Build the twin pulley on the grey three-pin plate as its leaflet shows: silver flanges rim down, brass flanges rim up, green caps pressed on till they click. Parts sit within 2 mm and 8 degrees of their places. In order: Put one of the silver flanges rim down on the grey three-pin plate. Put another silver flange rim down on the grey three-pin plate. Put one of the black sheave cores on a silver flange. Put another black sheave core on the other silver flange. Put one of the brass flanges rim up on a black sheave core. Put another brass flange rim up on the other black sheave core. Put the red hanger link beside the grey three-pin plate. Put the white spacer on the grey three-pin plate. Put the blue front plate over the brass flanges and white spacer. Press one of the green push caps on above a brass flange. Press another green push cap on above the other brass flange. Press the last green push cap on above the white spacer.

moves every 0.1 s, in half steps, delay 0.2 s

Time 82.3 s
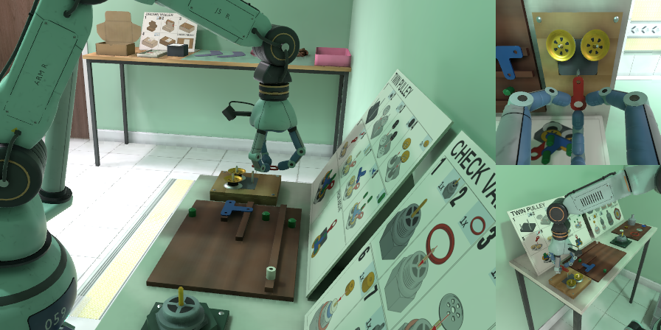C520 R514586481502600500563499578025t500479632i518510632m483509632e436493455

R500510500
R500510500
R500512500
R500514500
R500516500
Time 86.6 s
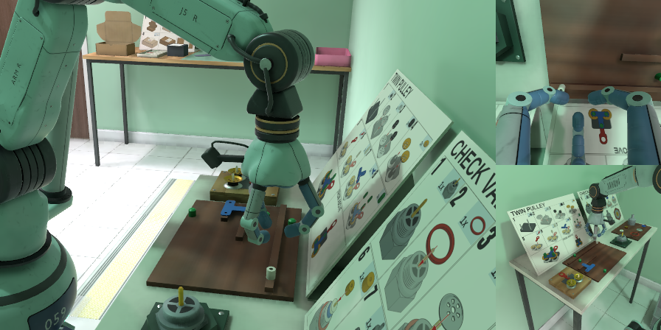C520 R510583402500600501558499581032t500476633i521512633m479512633e436494438

R501508496
hold
hold
hold
hold
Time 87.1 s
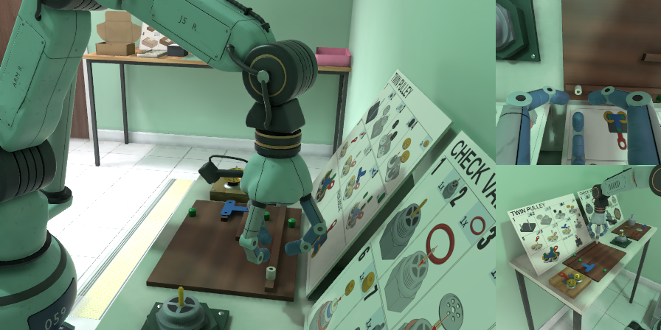C520 R510586396500600501558500581032t500476633i521512633m479512633e437495436

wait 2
R497512500t500501499i499499499m502499499
R497522500t500503499i496497498m504498498
R498528499t500501500i499499500m501500500
R498530499t500502499i497498499m503499499
R497526500t500503501i498499501m502499501
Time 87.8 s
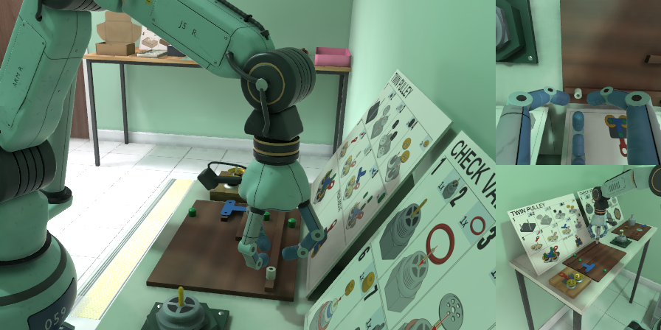C520 R510589397500600500558500581027t500478632i519511632m482510631e438496436

R500516500t500501500i498499500m501499500
Rt500502501i499500501m501499501
R500502500t500501499i498499499m502499499
Rt500499500i500500501m500500501
Rt500500501
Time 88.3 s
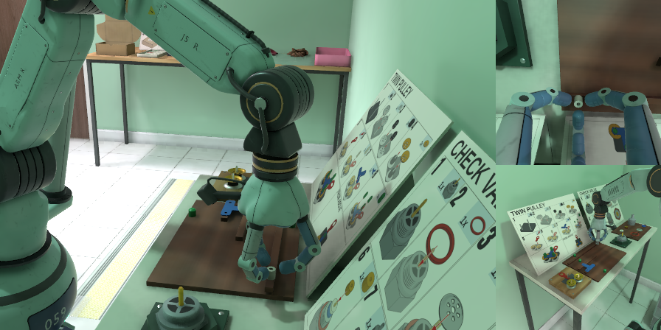C520 R509594396500600501558500581022t500481632i516510632m484509632e439497435

Rt500504501i496498501m504498501
Rt500505500
Rt500505500i495497500m505497500
Rt500504500i495497500m505497500
Rt500504500i495497500m505497500
Rt500504500i495497500m505497500
Rt500501499i498498498m502499498
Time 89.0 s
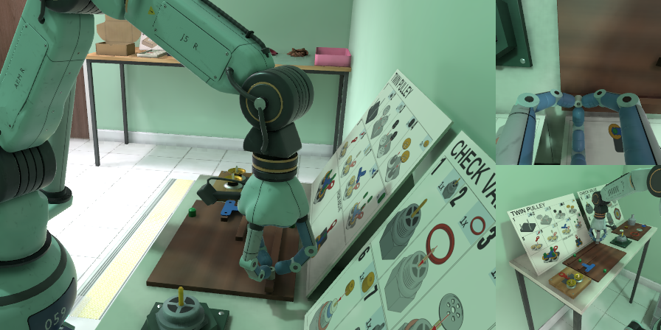C520 R509594396500600500558500581010t500486633i511507633m489506633e439497435

Rt500503497i495497495m505497495
hold
hold
Rm504497497
hold
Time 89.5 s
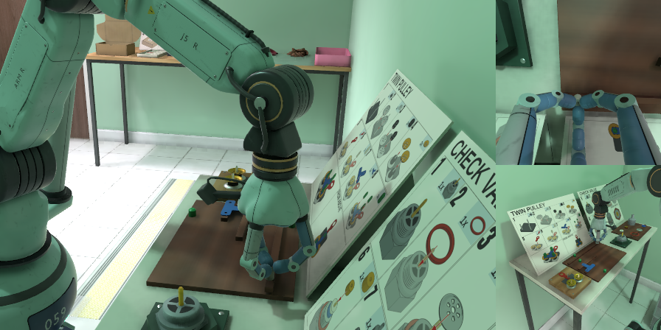C520 R509594396500600500558500581007t500487633i509506633m491506633e439497435

hold
R500494500
R500484500
R500470500
R500458507500498500500
R499454532500490500500
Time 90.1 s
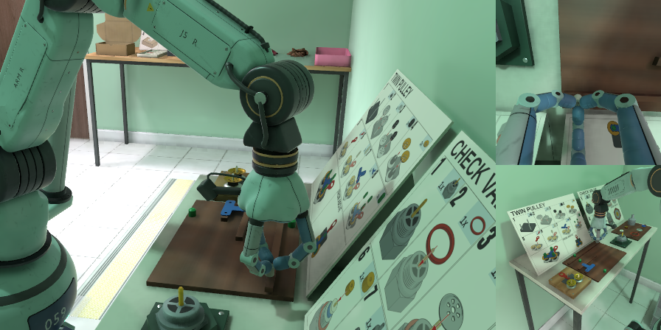C520 R509591397500600501558500581007t500487632i509506633m491505633e439496435

R496458559500480500500
R495472584500472500500
R495490598500468500500
R494500602500468500500
R494500605500466500500
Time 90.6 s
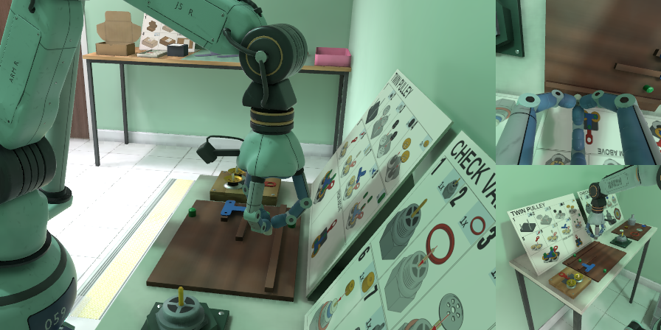C520 R509582411500600500544500590007t500487632i509506633m490505633e432492441

R494500605502466501500
R495500601502466501500
R495500601502466501500
R494500602503468500500
R494500602503468500500
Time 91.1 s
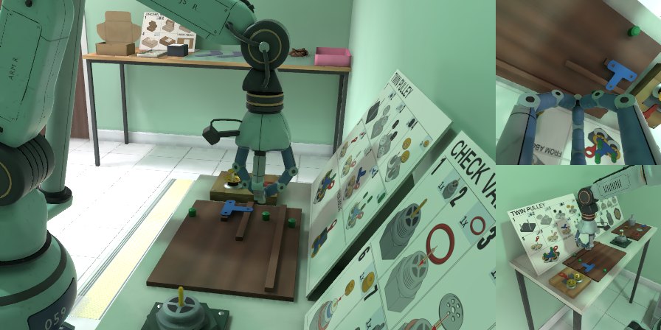C520 R507582439500600499514501599007t500487632i509506633m490505633e426489447

R494500602502468501500i497496497
R496500604502466501500
R495500601503466500500
R494500592503470500500
R494500585502474501500
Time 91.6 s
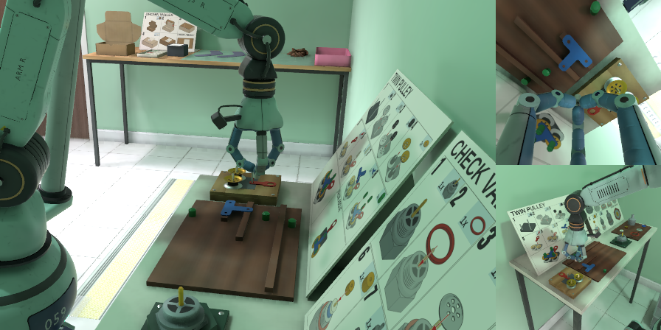C520 R506582466500600499483501599007t500487633i509505633m491505633e426488450

R498502560502480501500
R499504534501488498500
R499502514
hold
R500500500502500501500
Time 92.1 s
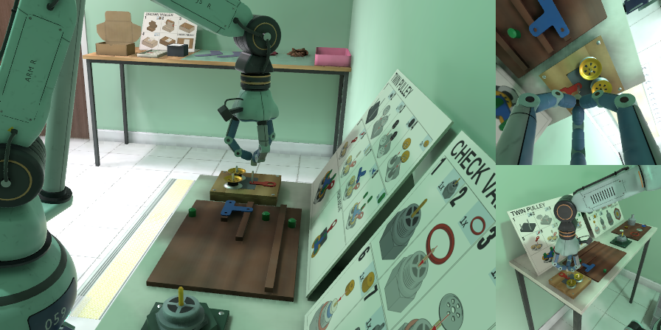C520 R505582483500600499465501594007t500487633i509505633m491505633e428489453

hold
hold
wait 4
R500506497
R498512496
R500512497
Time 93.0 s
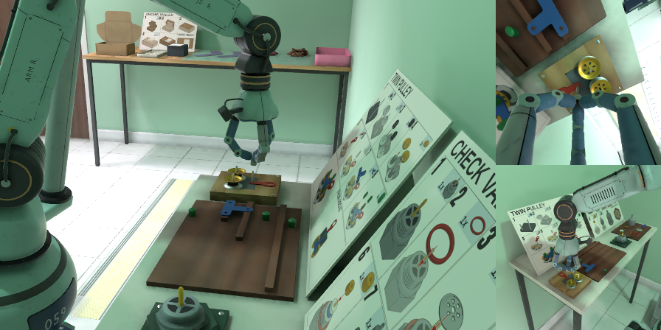C520 R505582483500600500465500594007t500487633i509505633m491505633e428489453

R500510500
R500512500
R500512500
R500514500
R500516500
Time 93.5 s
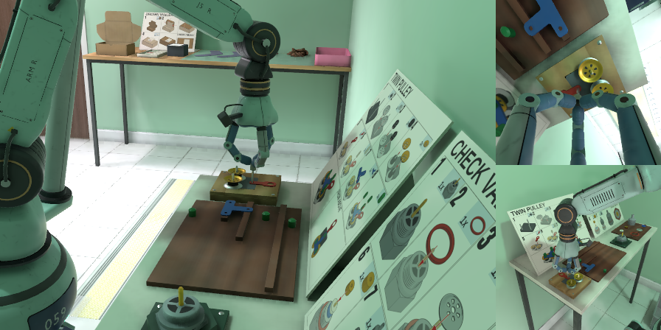C520 R505585483500600500465500594007t500487633i509505633m491505633e429490454

R500518500
R500518500
R500518500
R500516500
R500510500
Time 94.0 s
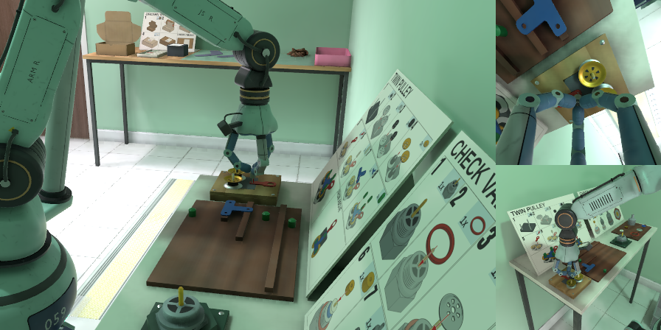C520 R504590483500600500465500594007t500487633i510505633m491505633e431490454

hold
hold
Rt500503498i497498498m503498498
Rt500501499i499499499m501499499
R500502500t500499500i501501500m499501500
Rt500496500i503502500m497502500
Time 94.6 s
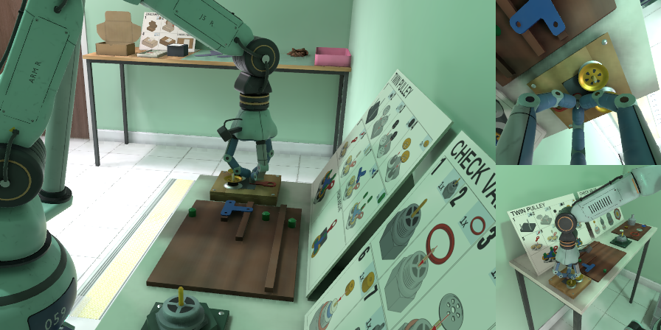C520 R504592483500600500465500594007t500487633i510505633m491505633e432491454

Rt500494500i505503500m495503500
Rt500489501i511506500m489506500
Rt500492500
hold
Rm497502500
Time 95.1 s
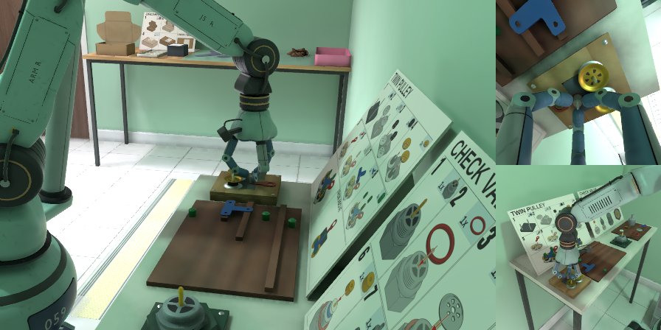C520 R504592483500600500465500594020t500480633i515509633m485508632e432491454

hold
hold
hold
R500498500
R500494500
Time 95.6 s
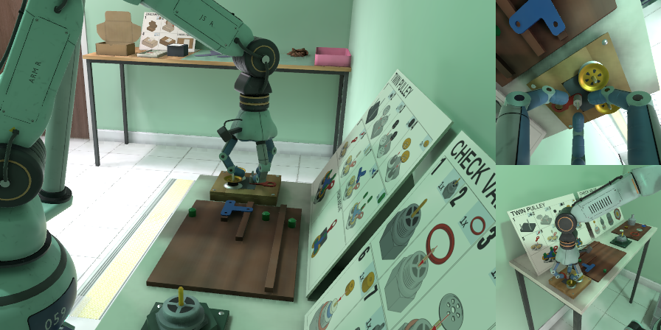C520 R504592483500600500465500594033t500475632i521512633m479512632e432491454

R500488500
R498474499
R496462492
R486466462
R473476428500498500500
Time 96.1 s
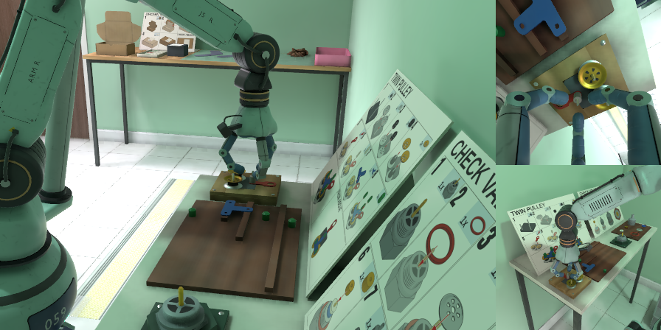C520 R504589483500600500465500594033t500475632i521512633m479512632e430490454

R464488407
R462498403499498502500
R465508409497498500500
R470516423497498500500
R482524454
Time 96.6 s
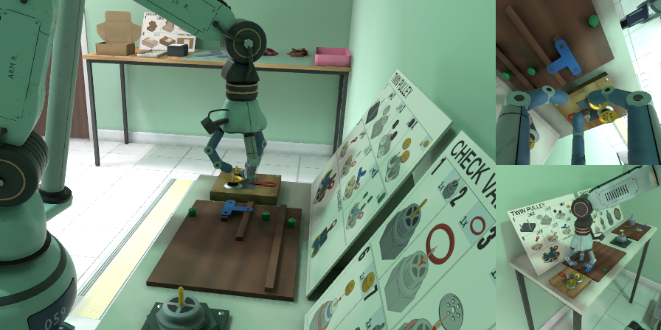C520 R497583464500600501464499593033t500475632i521512633m479512632e419486449

R494526481
R499518494
hold
hold
hold
